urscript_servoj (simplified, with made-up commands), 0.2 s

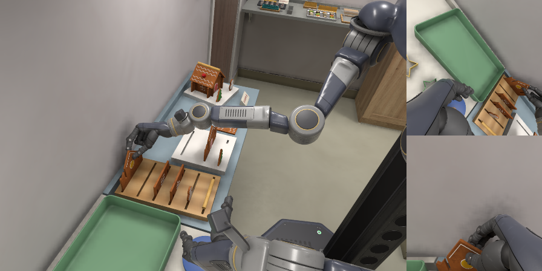R joints -46 59 79 53 2 -25 -13, 732 35 98, 44 64 -63, 89 -40 22, 2, tips 15 40 124, 24 57 126, 6 57 125, -10 40 61, -21 39 56. L joints 85 72 -78 91 105 -68 69, 490 315 225, 13 -92 -37, -66 -36 66, 96, tips 15 12 123, 21 -106 124, 4 -106 125, -13 -107 122, -28 -104 102. Torso joints 576. Base. Camera 492 633 722, 4 -75 -66, -99 -10 5
right: servoj([-0.8051, 1.0236, 1.3707, 0.9236, 0.0388, -0.4388, -0.2311])
right: rq_move(249)
right: set_thumb([0.015, 0.040, 0.124])
right: set_index([0.024, 0.057, 0.126])
right: set_middle([0.006, 0.057, 0.125])
right: set_ring([-0.010, 0.040, 0.061])
right: set_little([-0.021, 0.039, 0.056])
left: servoj([1.4906, 1.2625, -1.3608, 1.5955, 1.8241, -1.1938, 1.1960])
left: rq_move(0)
left: set_thumb([0.015, 0.012, 0.123])
left: set_index([0.021, -0.106, 0.124])
left: set_middle([0.004, -0.106, 0.125])
left: set_ring([-0.013, -0.107, 0.122])
left: set_little([-0.028, -0.104, 0.102])
set_torso([0.576])
set_base([0.000, 0.000, 0.0000])

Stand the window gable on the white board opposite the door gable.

right: servoj([-0.8218, 1.0492, 1.3844, 0.9582, -0.0114, -0.4633, -0.2031])
right: rq_move(255)
right: set_thumb([0.016, 0.052, 0.120])
right: set_index([0.022, 0.050, 0.124])
right: set_middle([0.006, 0.052, 0.123])
right: set_ring([-0.010, 0.040, 0.058])
right: set_little([-0.021, 0.039, 0.055])
set_base([0.000, 0.000, -0.0001])
